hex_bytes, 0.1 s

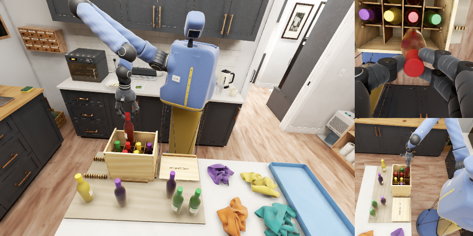R -248 587 790, -2 100 0, -100 -2 0, 16, tips 0 -23 176, 15 16 178, -15 15 177. Base. Camera 1016, 5 59 80, 100 -9 0

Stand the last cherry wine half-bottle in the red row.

7F77F9816800800800FE4800800800800800800800800800800800800
